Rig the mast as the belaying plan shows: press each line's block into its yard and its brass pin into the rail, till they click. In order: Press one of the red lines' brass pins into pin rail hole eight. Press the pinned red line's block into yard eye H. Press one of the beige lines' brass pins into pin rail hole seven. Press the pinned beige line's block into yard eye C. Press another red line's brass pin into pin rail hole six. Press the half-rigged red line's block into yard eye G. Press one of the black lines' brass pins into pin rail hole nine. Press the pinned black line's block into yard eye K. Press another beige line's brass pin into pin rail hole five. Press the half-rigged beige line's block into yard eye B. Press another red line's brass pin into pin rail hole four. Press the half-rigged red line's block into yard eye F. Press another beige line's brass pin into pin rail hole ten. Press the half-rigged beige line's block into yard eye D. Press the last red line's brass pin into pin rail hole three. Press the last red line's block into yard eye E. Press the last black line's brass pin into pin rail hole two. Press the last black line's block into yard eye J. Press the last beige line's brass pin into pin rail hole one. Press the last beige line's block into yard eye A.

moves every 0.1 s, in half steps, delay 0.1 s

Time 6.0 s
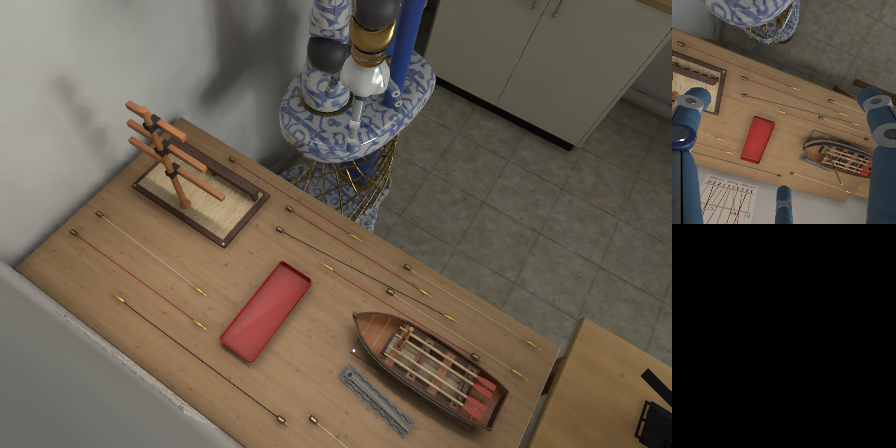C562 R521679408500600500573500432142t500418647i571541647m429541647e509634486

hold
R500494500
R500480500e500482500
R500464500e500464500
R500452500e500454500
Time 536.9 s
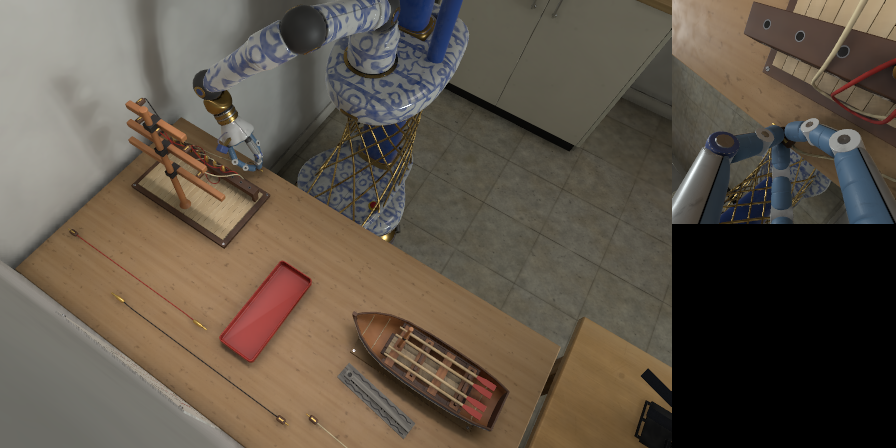C562 R459773443543582463437557553006t500491644i512503644m488503644e493668456

Ri482495490m518495490
hold
hold
hold
R494492506502506502500
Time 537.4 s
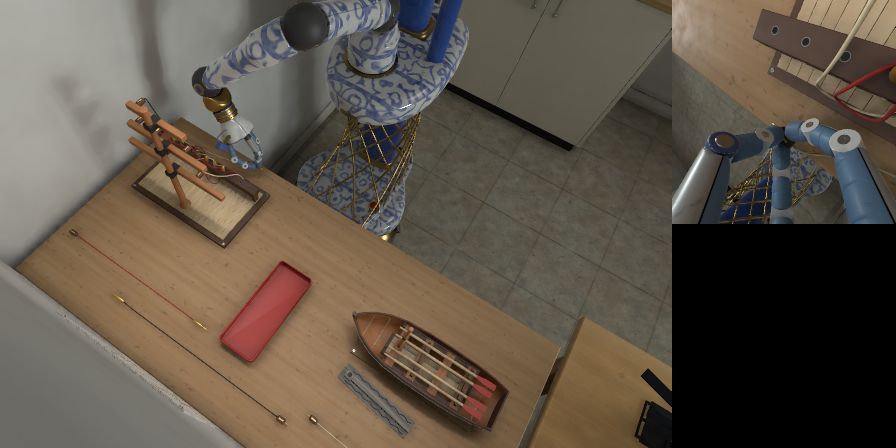C562 R459772443543582463437557553006t500491644i512503644m488504644e493668456

R489480513504512504500
R481464521504522506500
R472452528507530508500i481496490m519496490e519462511
R462438537507540510500e525452514
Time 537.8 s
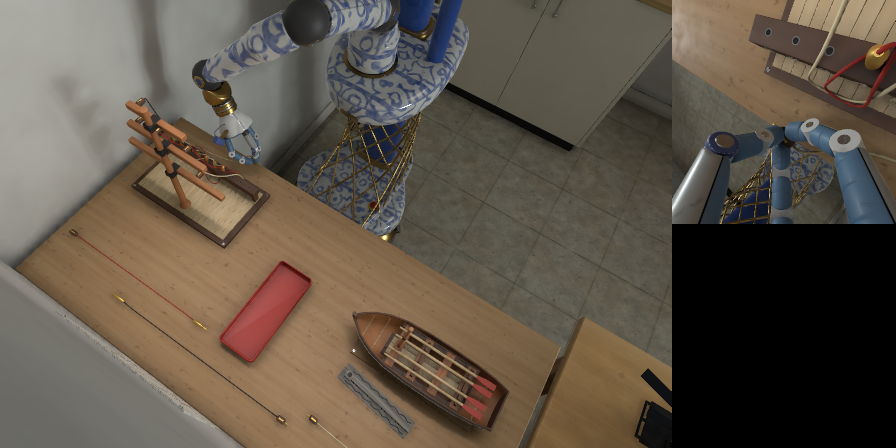C562 R456767446536584461442554562006t500491644i512503644m488504644e496661458

R459426543507548510500e530444522
R457422547505552510500t500506497i481496489e532440526
R453422545503552510500e532444528
R449430539501552510500e528454524
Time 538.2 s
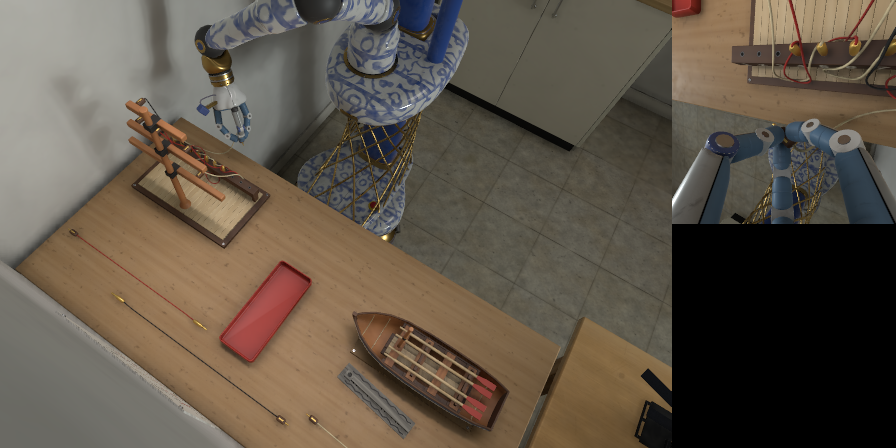C562 R446752455515588455464547580006t500491644i511504644m488504644e502649463

R444438532499552508500e521466519
R433452518497552508500t500505497m520496489e513482511
R422468507495552508500e502496504
R414480496491552509500i480496489e492508497
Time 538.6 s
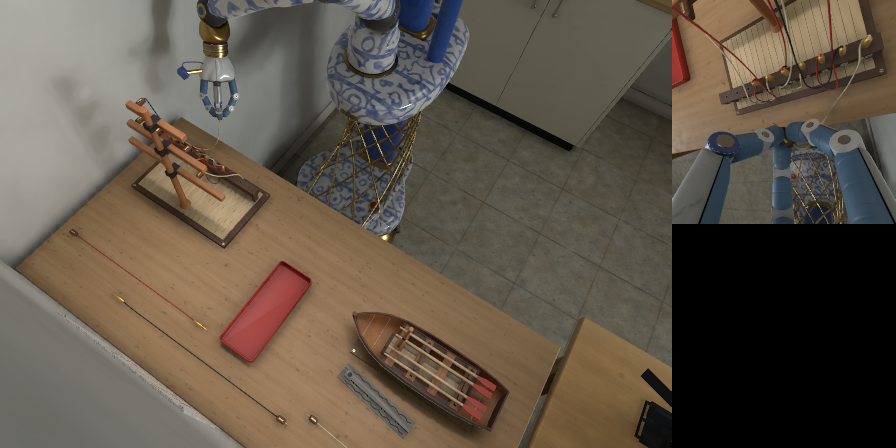C562 R433740461491587452494548588006t500491644i511504644m488504644e505645466

R407488488487550509500e483518491
R407494484487548509500i481496489m519496490
R409496482485546509500t500505498
R420498477487538509500i480496489m520496489
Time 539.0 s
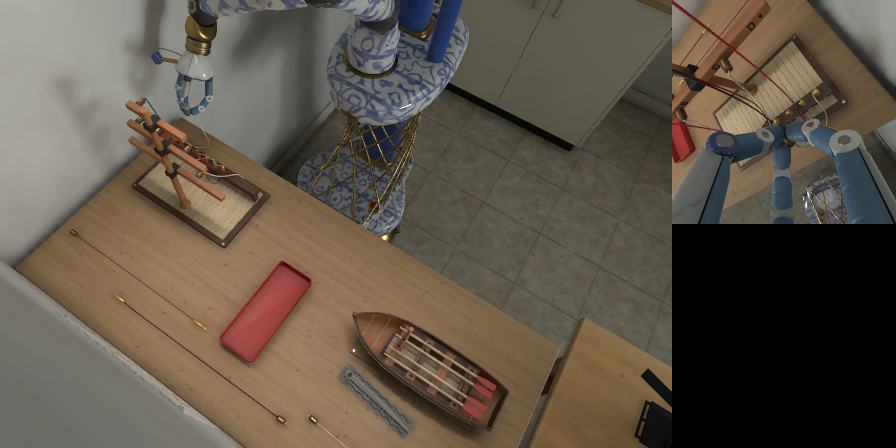C562 R413737458469582452522555580006t500491644i511504644m488504644e500649464

R434502472488528507500t500504498
R450510465492518505500
R459512463496510504500e489530483
R472514464e491530483
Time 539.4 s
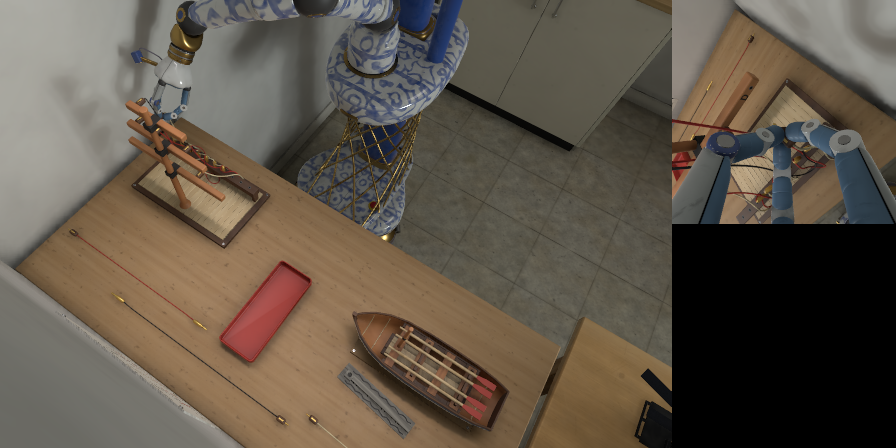C562 R399738452457577453534562571006t500491645i511504644m488504644e497655462

R480512469i480497489
R486508477
R491504487t500503498m520497489
R496502494
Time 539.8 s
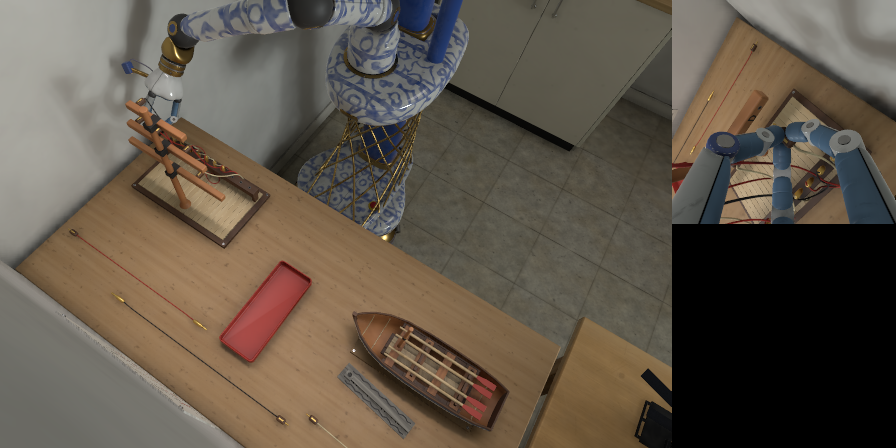C562 R395740447456577453534562571006t500492644i511504644m488504644e495658460

hold
Rt500503499
hold
hold
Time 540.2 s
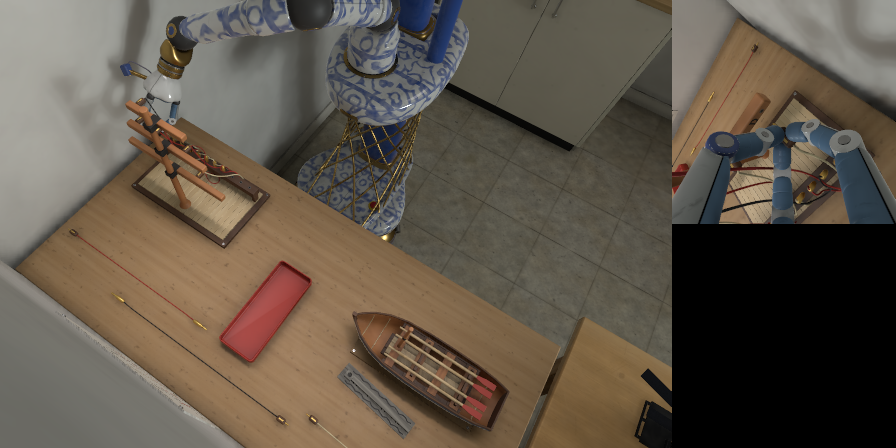C562 R395740446456577453534562571006t500491644i511504644m488505644e495659460

Rt500502499i480497488
hold
hold
R496498494498500500500
R491498487496502502500m521497488
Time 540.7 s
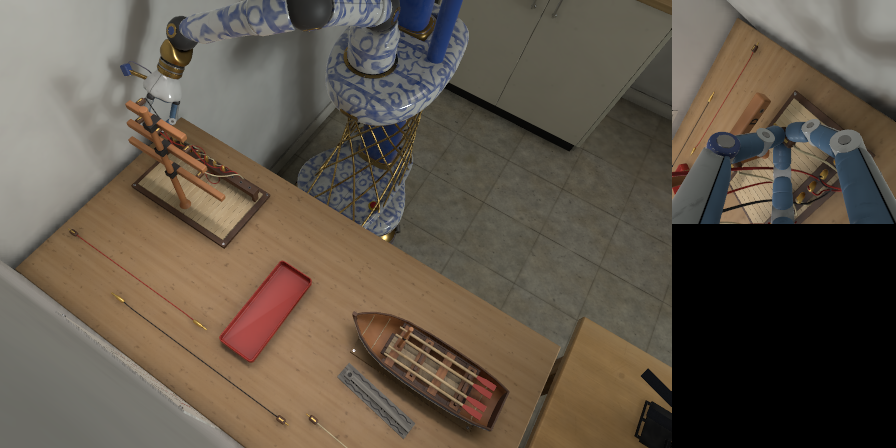C562 R395740446456577453534562570006t500492644i511504644m488505644e495659460

R489498483496502502500i479497488
R491500485496500502500
R493500488
R493500490
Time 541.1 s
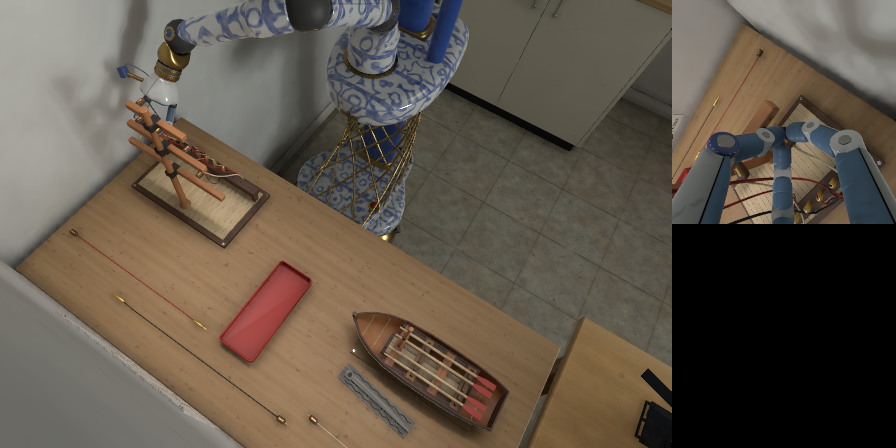C562 R393740443455575451533565569006t500492644i511504644m488505644e494660460

hold
R498500496
R498500496
R498502496
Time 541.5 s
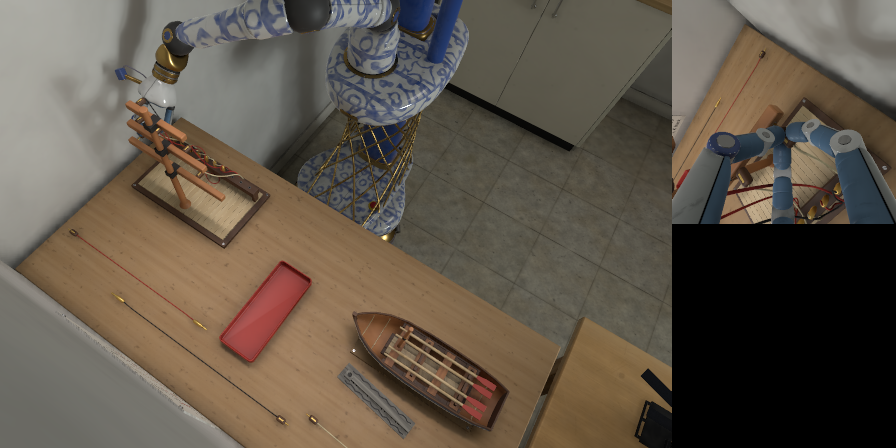C562 R392740442455575451533565568006t500492644i511505644m488505644e494660460

hold
R500502496t500501500
R500502496496500502500
R498502496496500504500
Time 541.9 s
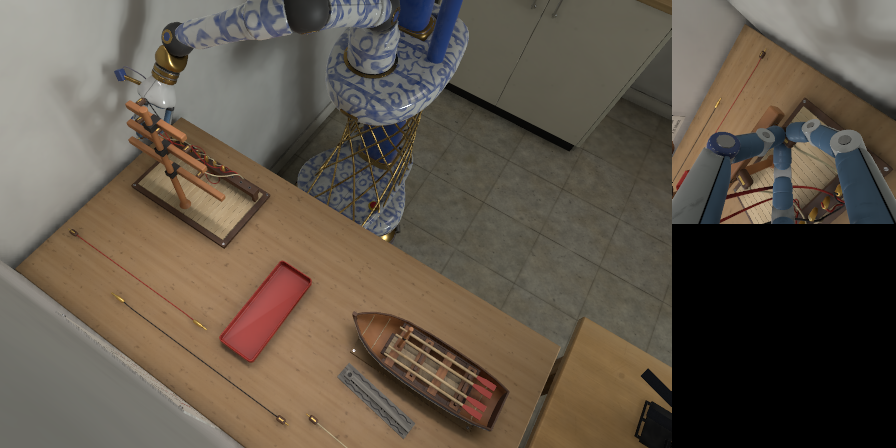C562 R392740441455574451533565568006t500492644i511505644m488505644e494660460

R498502498498500502500
R498500496504500498500
R498498496
R498500496t500510494i484492491m517492491
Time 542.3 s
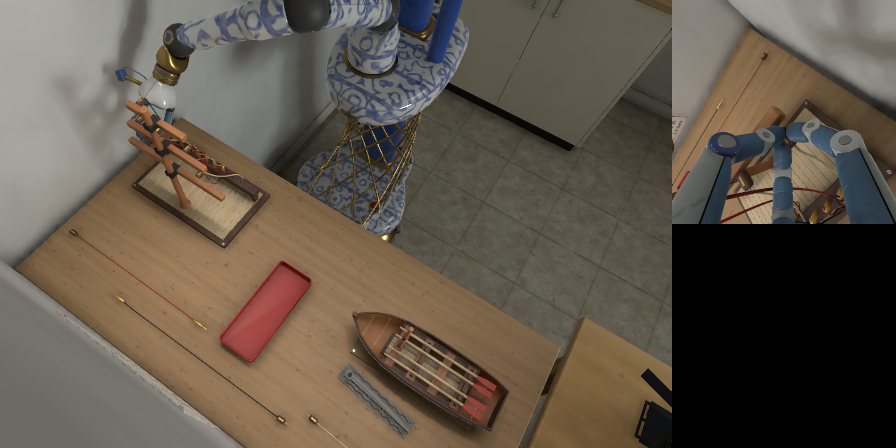C562 R391740441454574451533565568006t500492644i511505644m488505644e494661460

R498502496494500502500
R498504496488498507500t500509495
R496506496t500507496
R496504496
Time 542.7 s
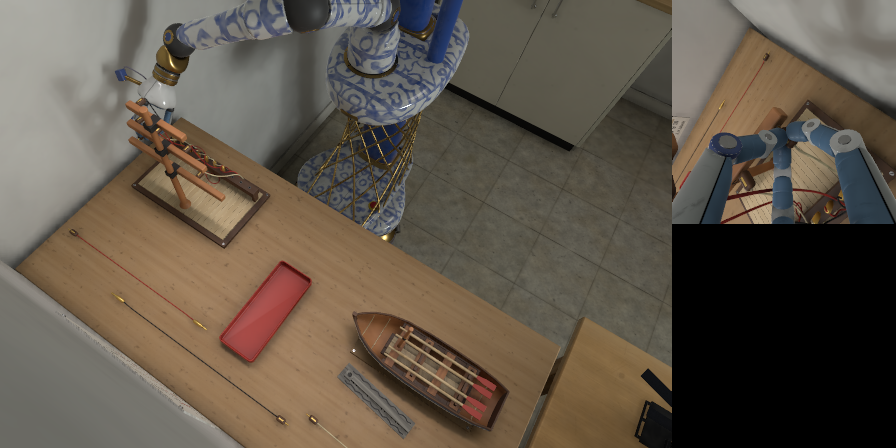C562 R391740441453571447531569565004t500496643i512504645m489505645e493660461

hold
hold
hold
hold
R496504494
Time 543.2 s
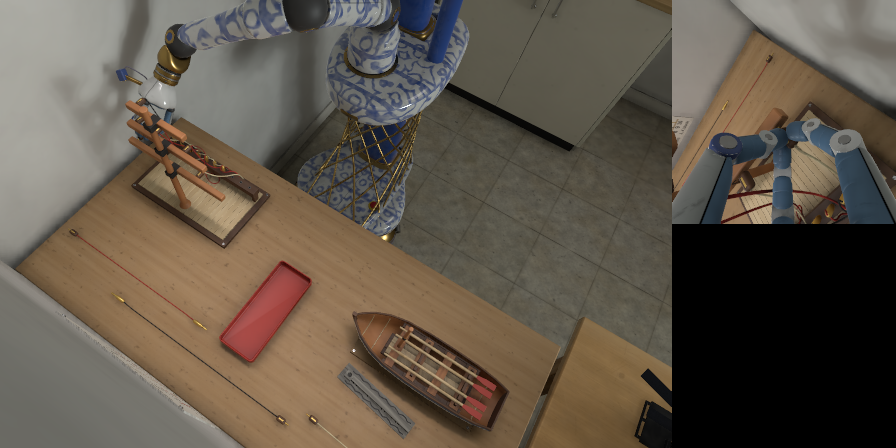C562 R391740440453570447530569565004t500496642i512504645m489505645e493660461

R495504492t500510494i477490486m522489486
Rt500511493i476489484m523489484
R495504492t500511493
R496504494506500496500i476489484m523489484
R498502496510502493500t500511493
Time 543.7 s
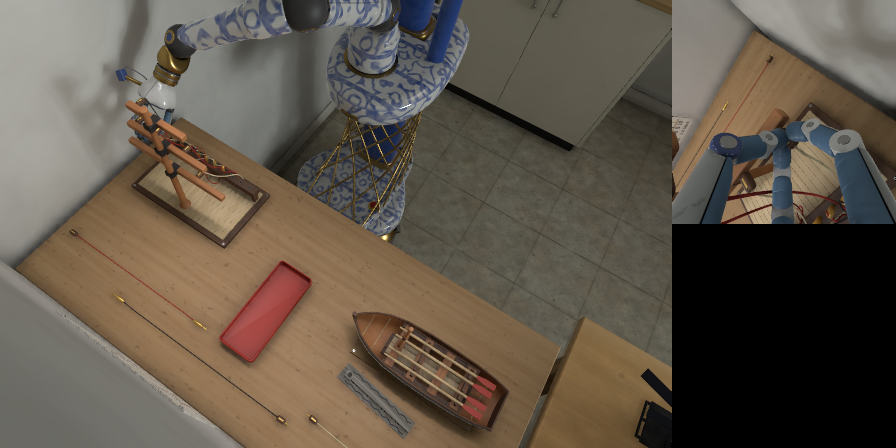C562 R391740440453571447531569566003t500496642i512504644m489504644e493660461

R500502500508502495500
R500502502506502498500
Rt500505497i483493490m517493490
Rt500493502i495501498m505501498
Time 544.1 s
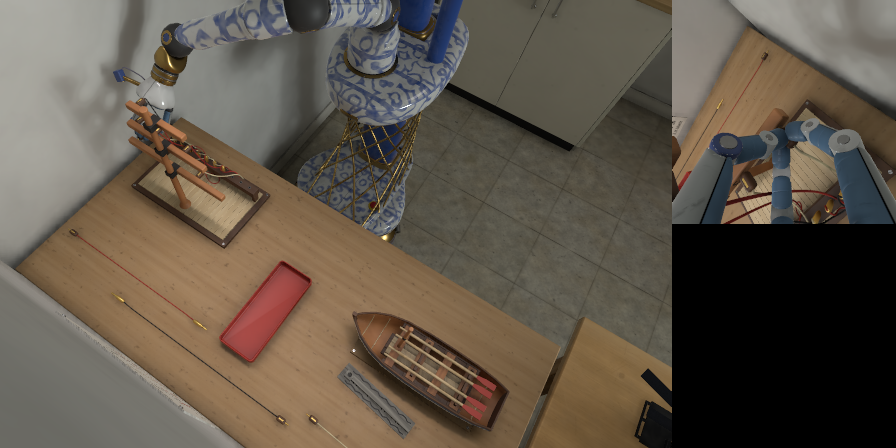C562 R391739440454575451533565568003t500496642i512503644m489503644e494660460

Rt500485504i504506502m495506502
Rt500484504i506507502m494507502
Ri506507502m494507502
Rt500497501i503504501m497503501
